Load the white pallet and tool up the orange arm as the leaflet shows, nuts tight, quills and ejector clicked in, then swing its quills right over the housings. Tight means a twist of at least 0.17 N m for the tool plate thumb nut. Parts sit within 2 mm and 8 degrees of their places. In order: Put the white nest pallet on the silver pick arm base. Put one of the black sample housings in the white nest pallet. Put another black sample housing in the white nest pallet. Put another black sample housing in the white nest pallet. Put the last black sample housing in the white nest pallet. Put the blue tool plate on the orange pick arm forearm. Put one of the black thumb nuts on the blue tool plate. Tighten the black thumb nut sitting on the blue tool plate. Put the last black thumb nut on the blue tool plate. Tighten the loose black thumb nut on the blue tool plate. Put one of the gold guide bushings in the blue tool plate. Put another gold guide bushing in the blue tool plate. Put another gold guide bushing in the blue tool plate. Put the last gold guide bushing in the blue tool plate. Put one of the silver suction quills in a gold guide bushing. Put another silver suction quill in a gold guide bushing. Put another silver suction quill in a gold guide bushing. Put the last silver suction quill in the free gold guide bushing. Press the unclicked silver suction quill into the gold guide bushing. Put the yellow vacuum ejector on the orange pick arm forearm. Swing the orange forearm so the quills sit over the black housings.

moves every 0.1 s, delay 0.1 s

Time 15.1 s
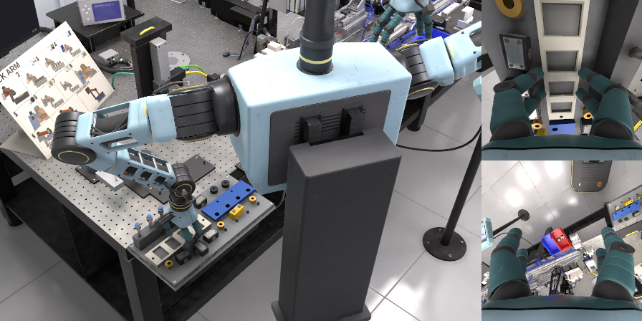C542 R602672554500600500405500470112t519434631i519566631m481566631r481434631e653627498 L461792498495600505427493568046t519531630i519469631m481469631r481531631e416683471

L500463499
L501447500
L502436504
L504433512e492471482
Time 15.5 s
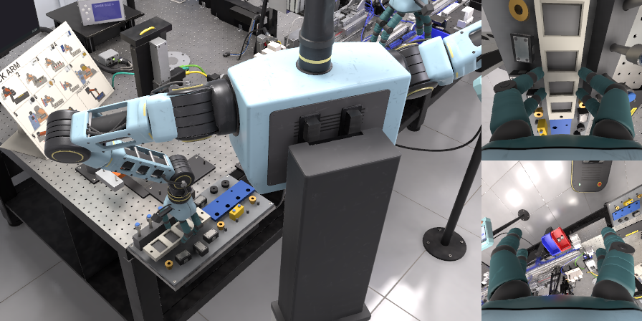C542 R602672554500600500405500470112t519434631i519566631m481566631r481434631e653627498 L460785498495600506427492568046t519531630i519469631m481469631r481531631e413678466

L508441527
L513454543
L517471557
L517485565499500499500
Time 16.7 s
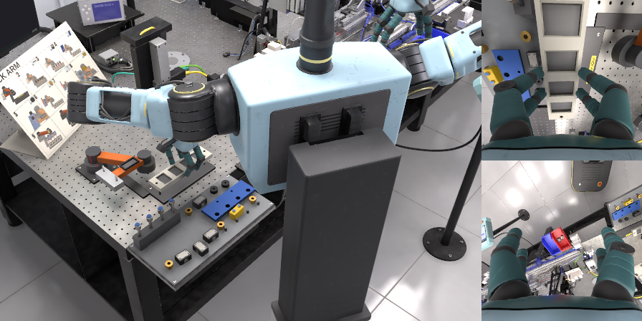C542 R602672554500600500405500470112t519434631i519566631m481566631r481434631e653627498 L461767544496600504427494568046t519531630i519469631m481469631r481531631e421675492

L497542535
L498531524
L499518513
hold
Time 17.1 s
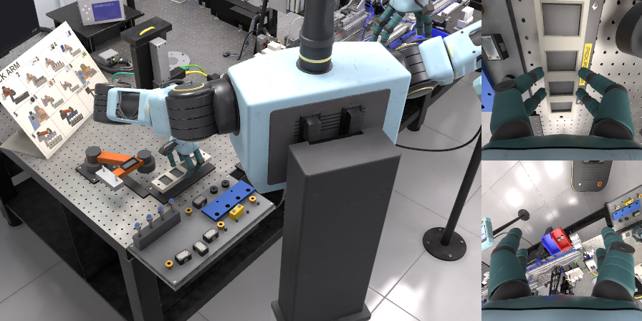C542 R602672554500600500405500470112t519434631i519566631m481566631r481434631e653627498 L459783559496600504427495568046t519531630i519469631m481469631r481531631e431684502

hold
hold
hold
hold
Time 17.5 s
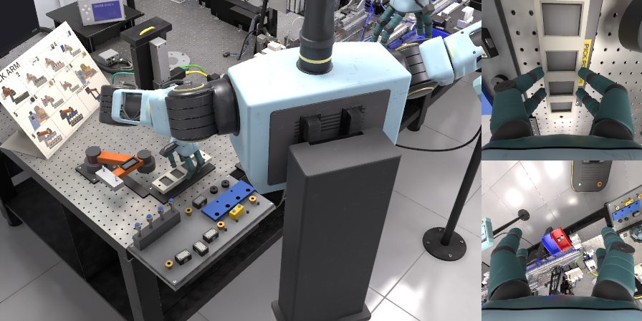C542 R602672554500600500405500470112t519434631i519566631m481566631r481434631e653627498 L459785561496600505427493568046t519531630i519469631m481469631r481531631e433685503

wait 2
L499499498
hold
L499499498
hold
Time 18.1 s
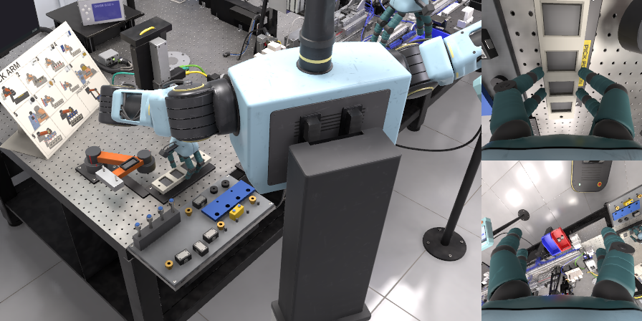C542 R602672554500600500405500470112t519434631i519566631m481566631r481434631e653628498 L459785560496600505427493568046t519531630i519469631m481469631r481531631e433685502

hold
L500500499
L500501500499501499500
L500502500
L499503499
L499504498
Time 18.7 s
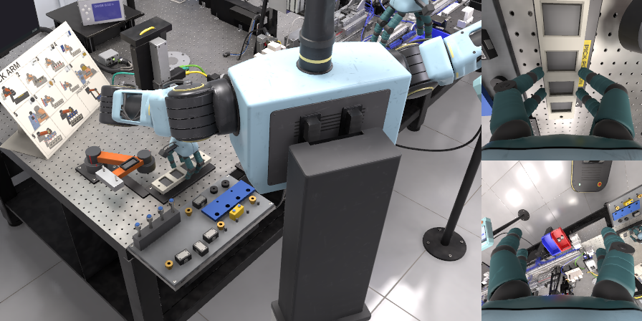C542 R602672554500600500405500470112t519434631i519566631m481566631r481434631e653628498 L459786561496600504428494569046t519531630i519469631m481469631r481531631e433686503

L499505498
L500506499
L500507499
L500508499
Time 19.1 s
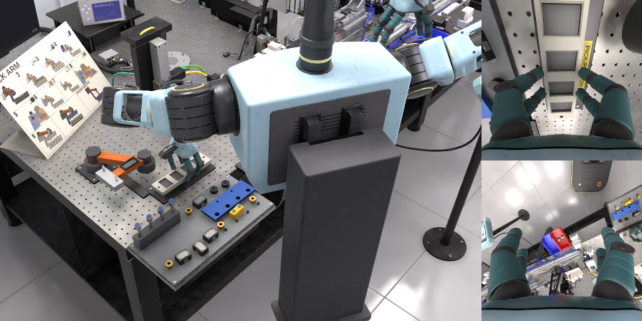C542 R602672554500600500405500470112t519434631i519566631m481566631r481434631e653627498 L458788561496600504428495569046t519531630i519469631m481469631r481531631e434687503

L500508499
L500508499
L500507499
hold
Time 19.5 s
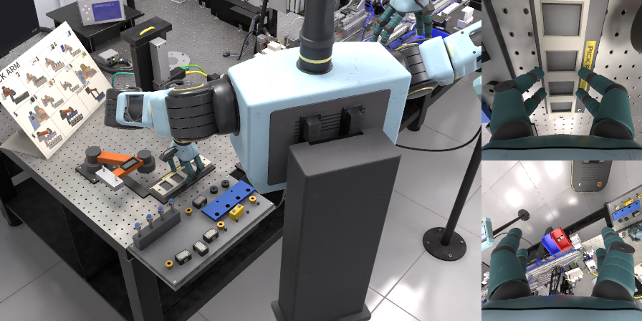C542 R602672554500600500405500470112t519434631i519566631m481566631r481434631e653627498 L459790561497600504428495569046t519531630i519469631m481469631r481531631e436688503

hold
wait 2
Lt500490498i500517496m500517496r500483496
L500500499t500501500i500501500m500501500r500501500
Lt500502500i500498500m500498500r500502500
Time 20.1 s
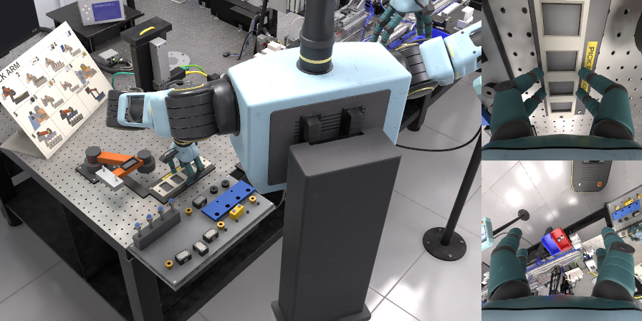C542 R602672554500600500405500470112t519434631i519566631m481566631r481434631e653627498 L459791561496600504428494569047t519532630i519468631m481468631r481532631e436689503

L500499499t500503500i500497500m500497500r500503500
hold
L499498499
L499490498r500501500
L501482496
L509473484m500499500
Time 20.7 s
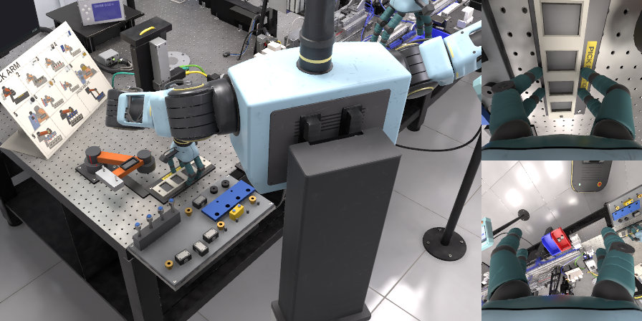C542 R602672554500600500405500470112t519434631i519566631m481566631r481434631e653628498 L458791561496600504428495569053t519534630i519465631m481465631r481534631e436689503

L518471469500501498500t500501500
L527476453500502498500
L533484442501503497500e478490478
L535491434501503497500t500501500e481494477
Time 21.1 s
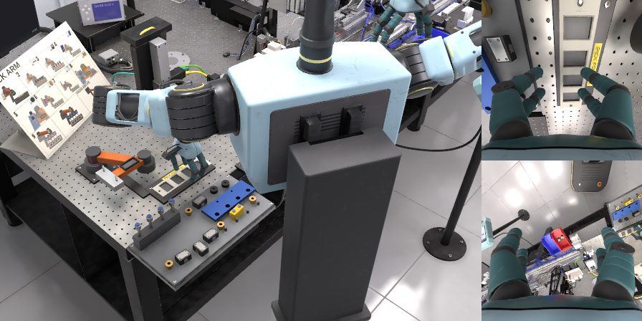C542 R602672554500600500405500470112t519434631i519566631m481566631r481434631e653628498 L463782553497600505428495569053t519535630i519465631m481465631r481535631e429683499

L533495430500503496500t500494501i500506501m500506501r500494501
L527497427500503496500t500498500i500503500m500503500r500497500
L519497425500504496500t500491499i500514498m500514498r500486498
L508497424500504496500t500495500i500505500m500505500r500495500
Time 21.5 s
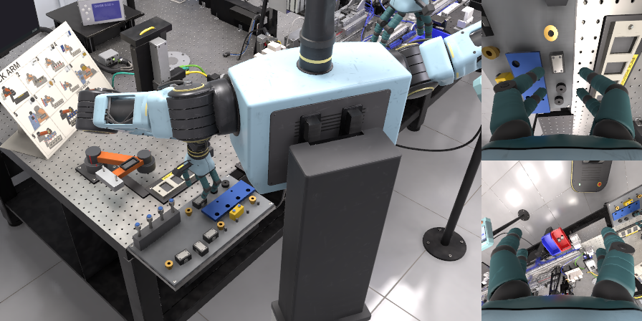C542 R602672554500600500405500470112t519434631i519566631m481566631r481434631e653627498 L472780535500600506430495572049t519533631i519468631m481467631r481533631e423682490

L497498423500503496500i500504500m500505500r500495500e479492452
L487499424500503496500t500497501i500501501m500502501
L480500425501503496500t500495499i500509498m500509498r500491498
L476500427501503496500t500486496i500522493m500521493r500478493e486481429
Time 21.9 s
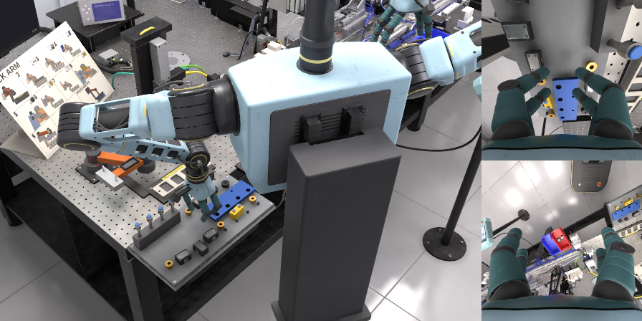C542 R602672554500600500405500470112t519434631i519566631m481566631r481434631e653627498 L474779508504600507433498575036t519527631i519474631m481475631r481525631e416681475

L475500432501503497500t500497499i500505499m500505499r500496499e491478429
L479505447500503498500t500503501i500493502m500493502r500507502
L485510464500502498500t500507503
L492510481m500492502
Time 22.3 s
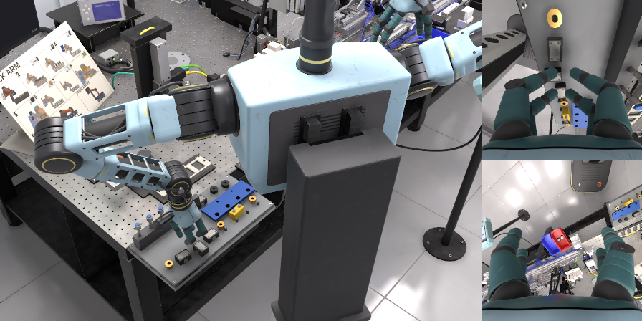C542 R602672554500600500405500470112t519434631i519566631m481566631r481434631e653627498 L466780486509599508436499577020t519520629i519484629m481484629r481516629e412674454

hold
hold
hold
hold
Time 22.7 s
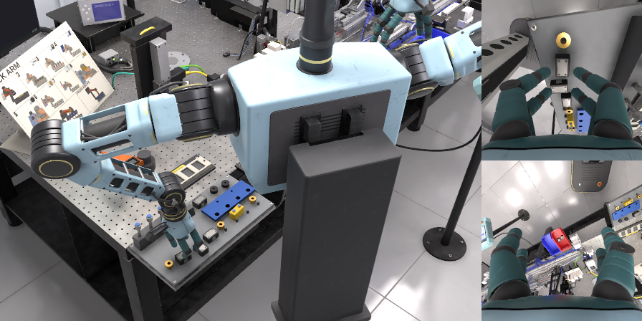C542 R602672554500600500405500470112t519434631i519566631m481566631r481434631e653627498 L464782482510599508437500577032t519525631i519476631m481476631r481524631e412673451

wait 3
L500500500
L501500501
hold
hold
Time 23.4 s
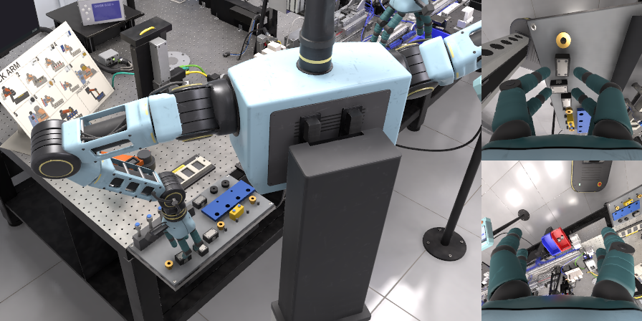C542 R602672554500600500405500470112t519434631i519566631m481566631r481434631e653627498 L464782482510599508437500577032t519525631i519476631m481476631r481524631e412674451

L500500499
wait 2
L499508499
L499517500
L499522500500501501500
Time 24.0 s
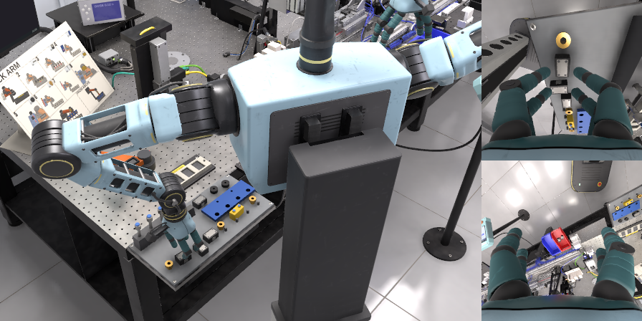C542 R602672554500600500405500470112t519434631i519566631m481566631r481434631e653627498 L464783482510599508436500577032t519525631i519476631m481476631r481524631e412674451

L500521500
L501514499
hold
hold
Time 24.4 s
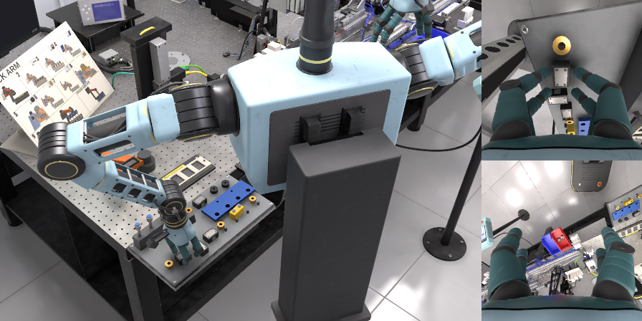C542 R602672554500600500405500470112t519434631i519566631m481566631r481434631e653627498 L464790482509599508437500578032t519525631i519476631m481476631r481524631e413678455

Lt500493499i500505500m500505500r500495500
L500500499t500487499i500512500m500511500r500489500
Lt500488500m500511500r500489500
Lt500498499i500504499m500503499r500497499
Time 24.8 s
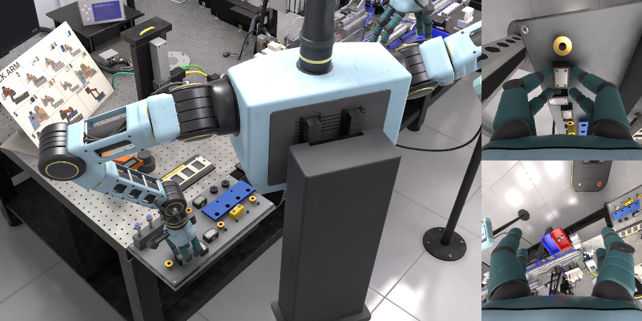C542 R602672554500600500405500470112t519434631i519566631m481566631r481434631e653627498 L464790482509599508437500578022t519518631i519480632m481482631r481518631e413679455

Lt500493496i500514494m500509496r500491496
Lt500487493i500524488m500516491r500483491
Lt500485493i500525488m500518491r500482491
Lt500482493i500526488m500515493r500485493
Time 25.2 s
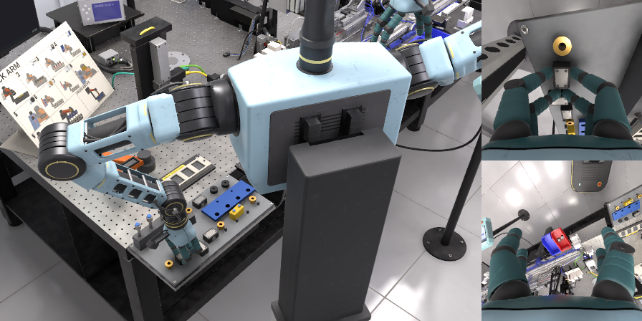C542 R602672554500600500405500470112t519434631i519566631m481566631r481434631e653627498 L464790482509599507437500578020t519518630i519482631m481494626r481506626e413679455

Lm500512494r500489494
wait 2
L500492499500501500500
L500482500500503500500
L498466505500509500500
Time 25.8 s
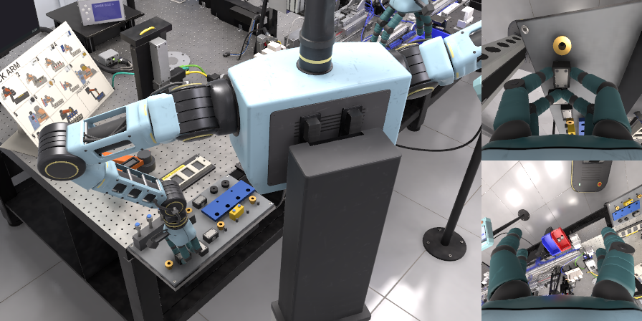C542 R602672554500600500405500470112t519434631i519566631m481566631r481434631e653627498 L464790482509599507437500578020t519517630i519482631m481494626r481506626e413679455

L496455512500515501500
L495454519500519501500
L494459525500522501500
L492467532500523501500
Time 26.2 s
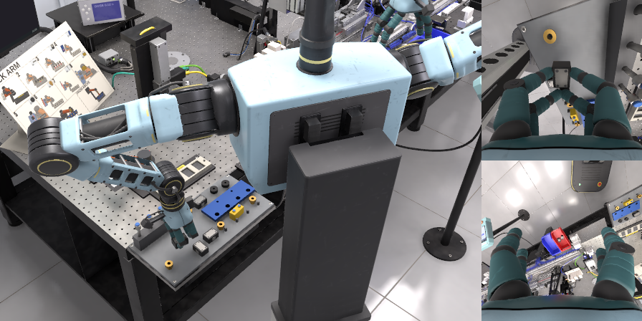C542 R602672554500600500405500470112t519434631i519566631m481566631r481434631e653627498 L463776486509599506451499587020t519517630i519482631m481494626r481506626e412671450

L490472538500524501500
L488477543500525501500
L487480546499525501500
L487483548499525501500
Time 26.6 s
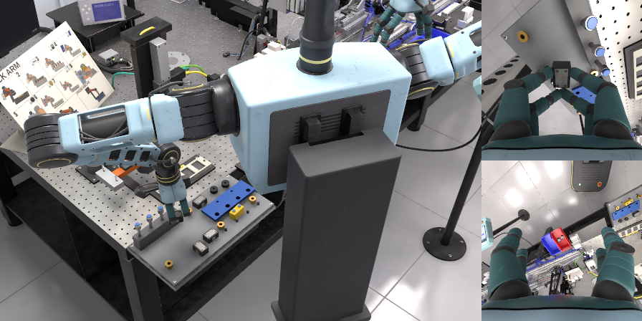C542 R602672554500600500405500470112t519434631i519566631m481566631r481434631e653627498 L460767498509600503476499597020t519517630i519482631m481494626r481506626e411668451

L487486548499524501500e499501533
L488490546500524500500e500500534
L488495545500524501500
L488501543500525501500
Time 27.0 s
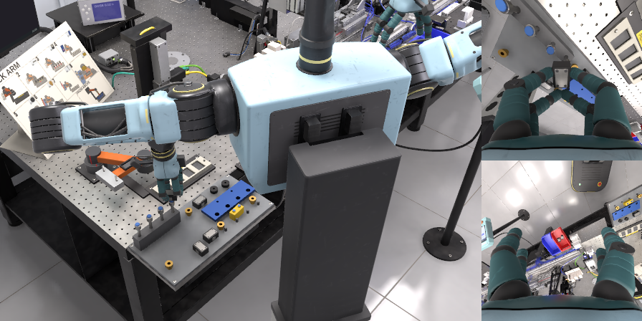C542 R602672554500600500405500470112t519434631i519566631m481566631r481434631e653627498 L455763514509600499503500600020t519517630i519482631m481494626r481506626e411669460

L488506541500525501500
L489513539500525500500
L490518537500524499500
L490525535500524499500
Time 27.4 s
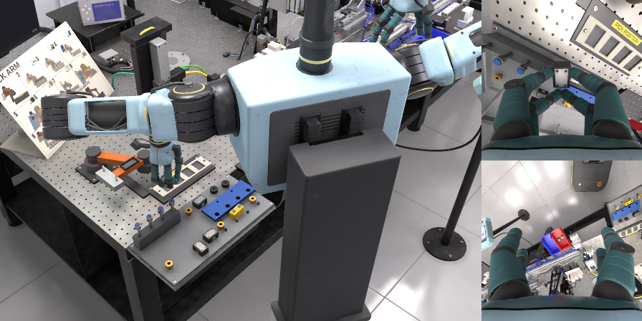C542 R602672554500600500405500470112t519434631i519566631m481566631r481434631e653628498 L452765526508600496527501596020t519517630i519482631m481494626r481506626e412670472

L491530533501524499500
L491536531501524500500
L492538529501524500500
L493535524500520500500
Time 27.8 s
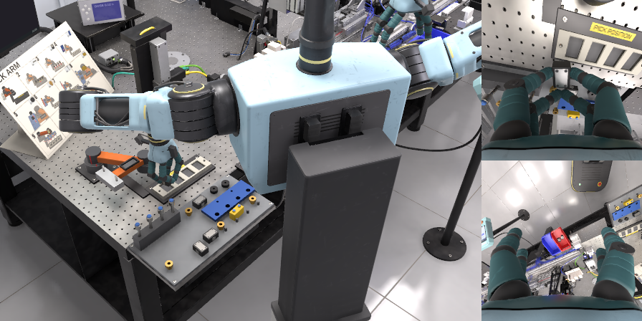C542 R602672554500600500405500470112t519434631i519566631m481566631r481434631e653628498 L449776538508599493555501584020t519517630i519482631m481494626r481506626e417676484

L495527519500516500500
L497517511501510500500
hold
hold
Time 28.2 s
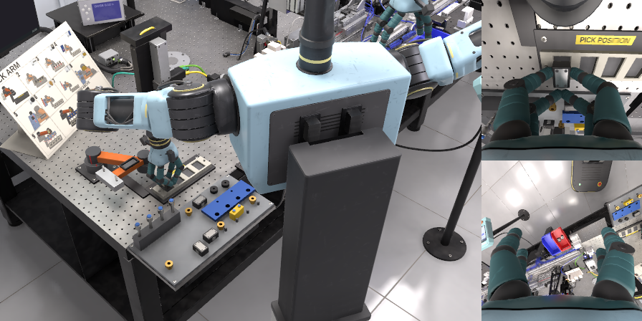C542 R602672554500600500405500470112t519434631i519566631m481566631r481434631e653628498 L447784544507599491568501573020t519517630i519482631m481494626r481506626e423682492

hold
hold
hold
L499502499500500501500
L499505499
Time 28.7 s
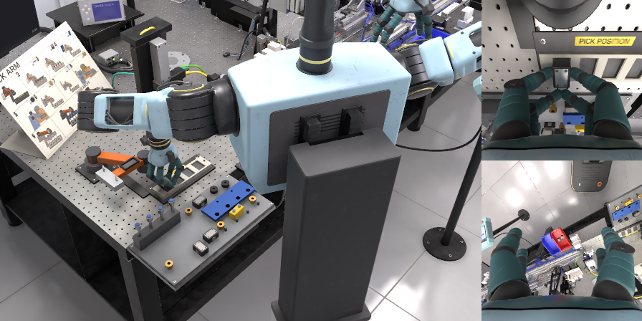C542 R602672554500600500405500470112t519434631i519566631m481566631r481434631e653628498 L447785545507599492569501572020t519517630i519482631m481494626r481506626e424682492

L500506498
L500505498
L500504499
L500505499
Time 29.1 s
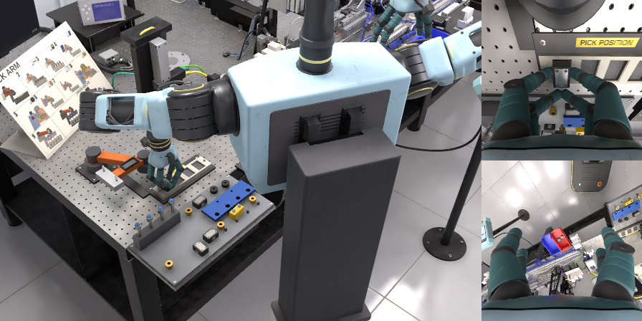C542 R602672554500600500405500470112t519434631i519566631m481566631r481434631e653628498 L447786545506599492569502572020t519517630i519482631m481494626r481506626e424683493

L500505499
L500505499
hold
hold
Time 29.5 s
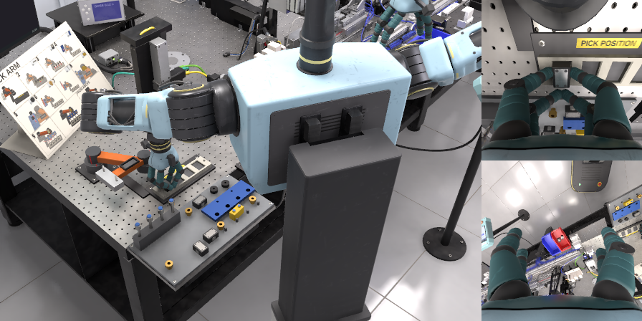C542 R602672554500600500405500470112t519434631i519566631m481566631r481434631e653628498 L447788545506599492569502572020t519517630i519481631m481494626r481506626e425684493

hold
L499501499499501500500t500487496i500521492m500509496r500491496
Lt500496499i500507498m500503499r500497499
Lt500501500i500499500m500499500r500501500
Lt500503500i500497500m500497500r500503500
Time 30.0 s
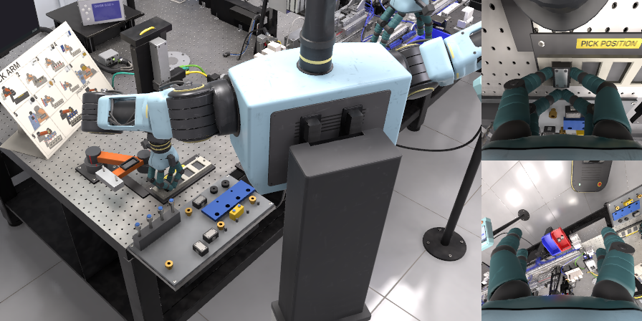C542 R602672554500600500405500470112t519434631i519566631m481566631r481434631e653628498 L447788545506599492570502572021t518517630i519481631m481494627r481506627e425684494

L500501498500500500500t500504500i500497500m500496500r500504500
hold
Lt500503500i500498500
Li500497500
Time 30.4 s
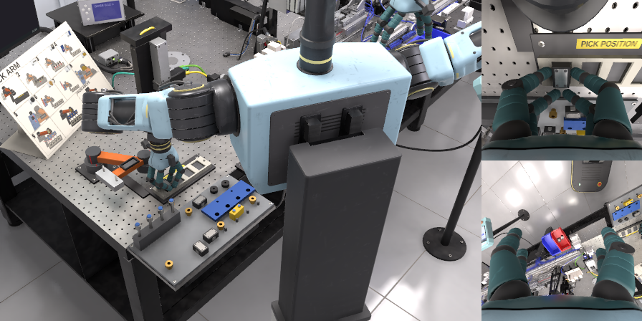C542 R602672554500600500405500470112t519434631i519566631m481566631r481434631e653628498 L447788545506599492570502572025t518520630i519478631m481490627r481510627e425684494

Lt500503501
hold
Lt500503501
Li500501500
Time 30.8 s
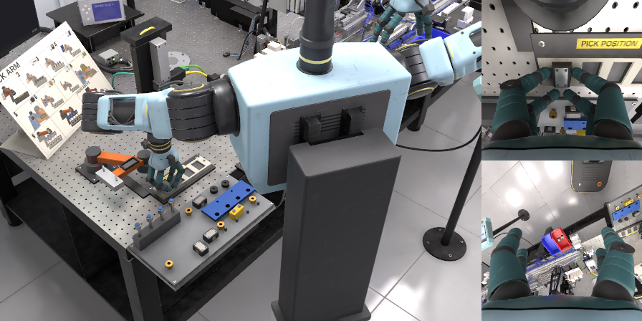C542 R602672554500600500405500470112t519434631i519566631m481566631r481434631e653628498 L447788545506599492570502572029t519521630i519476631m481489627r481510627e425684493

L500499499t500505501i500501500m500494501r500506501
L500493499t500506501i500500501m500491502r500509502
L501485499500498500500t500507501i500499500m500490503r500510503
L505471496501492500500t500501501m500492503r500508503
L512461491502483499500t500498500m500494502r500506502e483477485
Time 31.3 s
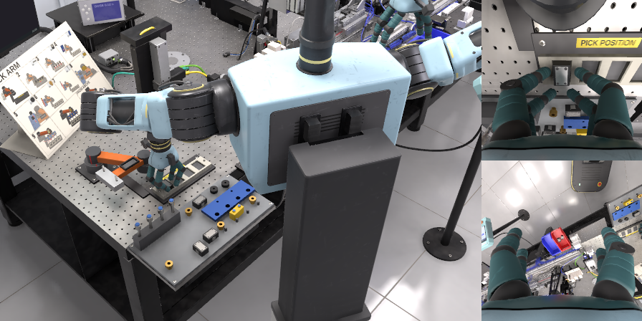C542 R602672554500600500405500470112t519434631i519566631m481566631r481434631e653628498 L447786545506599492569502572034t519527631i519476631m481482629r481518629e424683493

L524463483503472498500t500497500
L535473476503462496500
L546486468503456495500t500499500
L551495463503453494500
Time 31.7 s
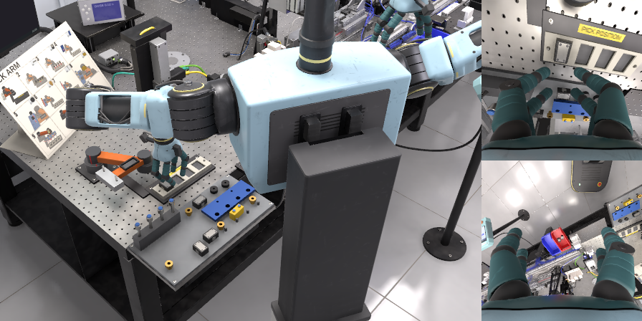C542 R602672554500600500405500470112t519434631i519566631m481566631r481434631e653627498 L453775541509600497549498587033t519525631i519476631m481477631r481523631e419677487

L551502457503452493500
L547506452502451492500
L540510446501451490500
L534512442501452488500
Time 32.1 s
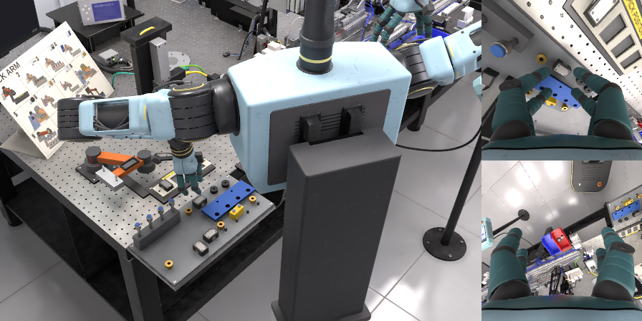C542 R602672554500600500405500470112t519434631i519566631m481566631r481434631e653627498 L467775530513599506504494600033t519524631i519476631m481477631r481523631e416679479

L528515440501454488500e497513459
L523515441501457488500e499511460
L518512451500465490500
L513508464500474492500
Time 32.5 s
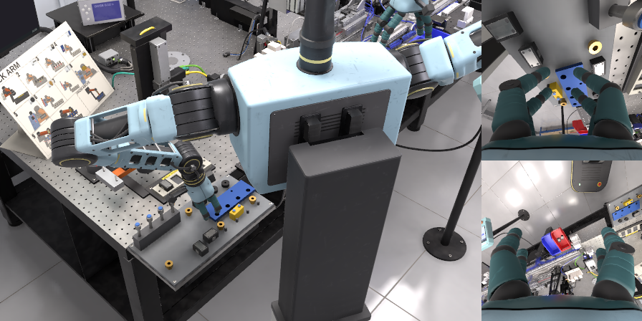C542 R602672554500600500405500470112t519434631i519566631m481566631r481434631e653627498 L479780510520597517447496585033t519524631i519476631m481477631r481523631e415684466

L508505479500485495500
L503502490500492498500
L501501496
hold
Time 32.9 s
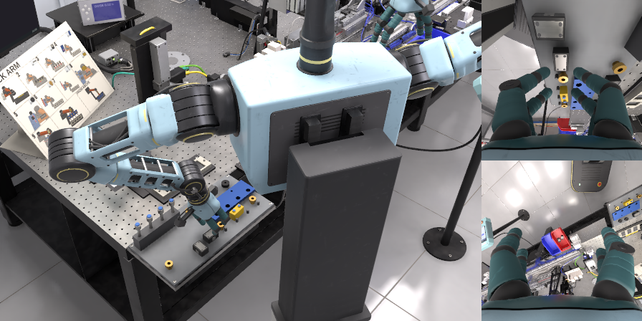C542 R602672554500600500405500470112t519434631i519566631m481566631r481434631e653627498 L482782501522595522429500570033t519524631i519476631m481477631r481523631e415685459

hold
hold
hold
L500508499500501500500
L501516499
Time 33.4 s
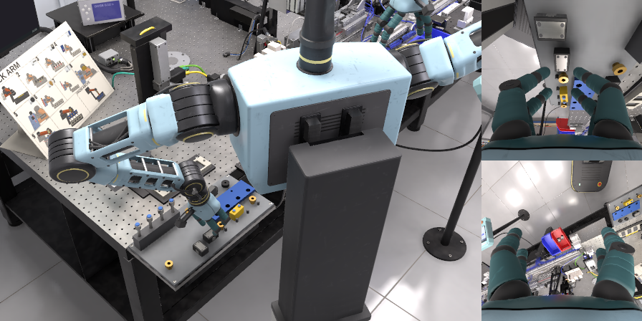C542 R602672554500600500405500470112t519434631i519566631m481566631r481434631e653627498 L482782501521595522428500570033t519524631i519476631m481477631r481523631e415685459

L501521499
L500520499
L500514499
hold
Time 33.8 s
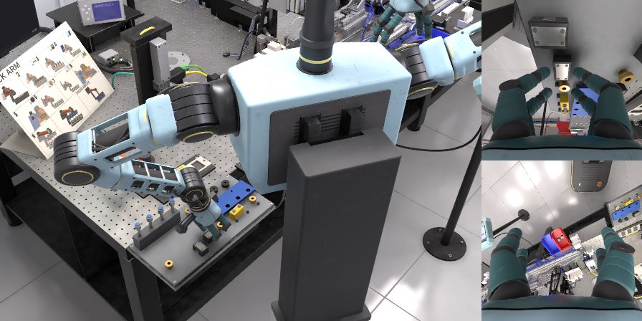C542 R602672554500600500405500470112t519434631i519566631m481566631r481434631e653627498 L482788501522595522429500570033t519524631i519476631m481477631r481523631e417689461

L500502499
Lt500494500i500505500m500505500r500495500
Lt500488500i500511500m500511500r500489500
Lt500488500i500511500m500511500r500489500
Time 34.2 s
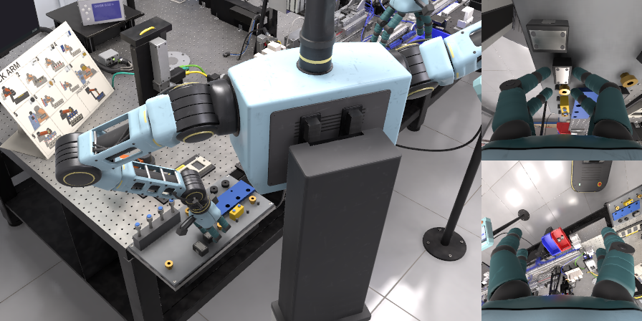C542 R602672554500600500405500470112t519434631i519566631m481566631r481434631e653627498 L482789501522595522429500570027t519521631i519478631m481479631r481521631e417690461

Lt500498499i500504499m500503499r500497499
Lt500493496i500514494m500509496r500491496
Lt500487493i500524489m500516491r500484491
Lt500484492i500525488m500518490r500482490
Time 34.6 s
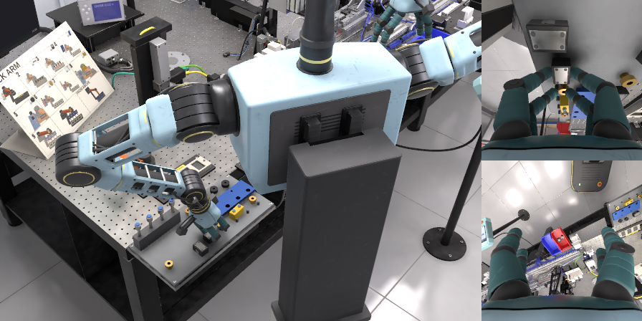C542 R602672554500600500405500470112t519434631i519566631m481566631r481434631e653627498 L482789501522595522429500570021t519518631i519481631m481489629r481511629e417689461

Lt500482493i500526488m500515493r500485493
Lm500512494r500488494
hold
hold
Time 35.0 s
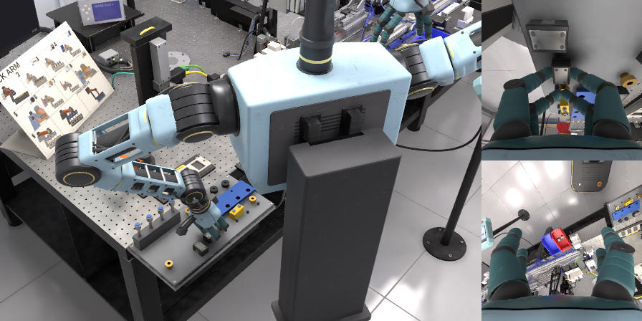C542 R602672554500600500405500470112t519434631i519566631m481566631r481434631e653627498 L482789501522595522429500570020t519517630i519481631m481494626r481505626e417690461

L500493500500502500500
L499484501500505501500
L496472509500512502500
L493465518499521503500
L488469534498531503500e492476525
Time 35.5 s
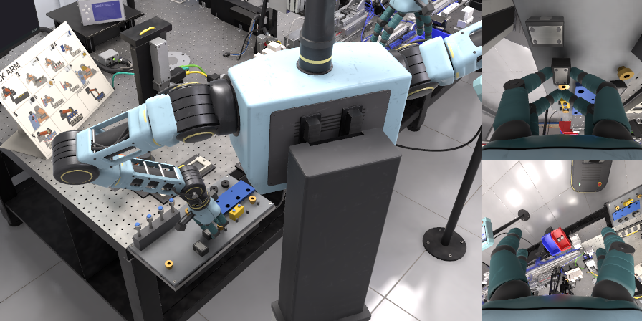C542 R602672554500600500405500470112t519434631i519566631m481566631r481434631e653627498 L482785502522595521433500574020t519517630i519481631m481494626r481505626e416687461

L484478547497539502500
L480488558497544502500
L479494565497546501500
L479497567498546501500
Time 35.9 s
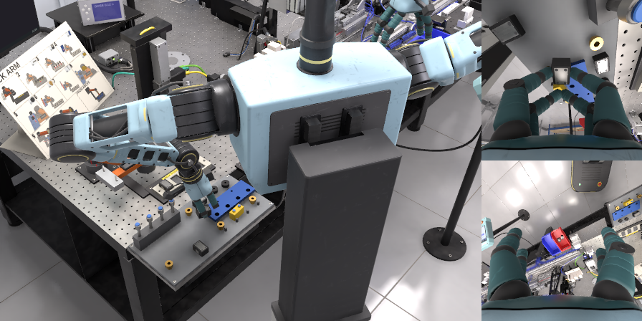C542 R602672554500600500405500470112t519434631i519566631m481566631r481434631e653627498 L478778512524596511460500591020t519517630i519481631m481494626r481506626e415681471

L479500568498547501500
L479503567498547500500
L479507566498546498500
L480511564498545496500
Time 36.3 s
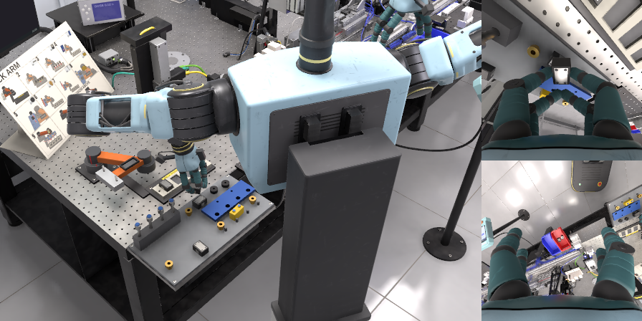C542 R602672554500600500405500470112t519434631i519566631m481566631r481434631e653627498 L471778534524597495510503599020t519517630i519481631m481494626r481506626e421681489

L481514559498542494500
L486513547499535495500
L490510532500525496500
L495506517501515498500
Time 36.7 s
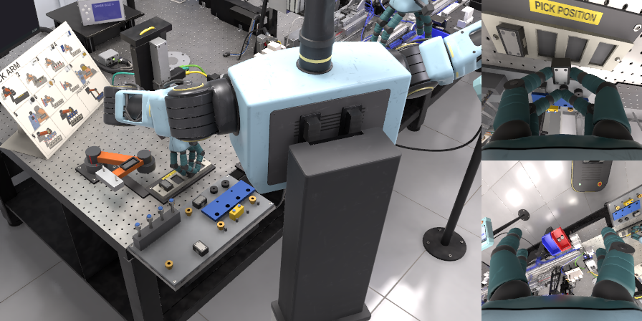C542 R602672554500600500405500470112t519434631i519566631m481566631r481434631e653627498 L464782556522595478560504580020t519517630i519481631m481494626r481505626e437687505

hold
hold
L498501499
hold
